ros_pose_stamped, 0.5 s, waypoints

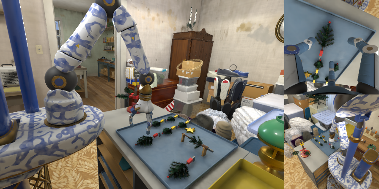R 387 -114 91, -1 1 -100, 20 98 1, 95, tips 0 -56 147, 48 28 147, -48 27 146. Base. Camera 1 -619 456, 56 77 -29, 81 -58 5
pose: {position: {x: 0.3875, y: -0.1137, z: 0.0907}, orientation: {x: -0.099, y: -0.995, z: -0.004, w: 0.005}}
gripper: {position: 0.0948}
thumb: {thumb_x: 0.0000, thumb_y: -0.0556, thumb_z: 0.1466}
index: {index_x: 0.0477, index_y: 0.0277, index_z: 0.1467}
middle: {middle_x: -0.0480, middle_y: 0.0275, middle_z: 0.1462}
base: {forward: 0.0000, left: 0.0000, turn_left: 0.000}

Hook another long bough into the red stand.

pose: {position: {x: 0.3828, y: -0.1342, z: 0.0826}, orientation: {x: -0.099, y: -0.995, z: 0.001, w: 0.003}}
gripper: {position: 0.0953}
thumb: {thumb_x: 0.0000, thumb_y: -0.0559, thumb_z: 0.1466}
index: {index_x: 0.0480, index_y: 0.0280, index_z: 0.1467}
middle: {middle_x: -0.0483, middle_y: 0.0276, middle_z: 0.1462}
base: {forward: 0.0000, left: 0.0001, turn_left: 0.000}
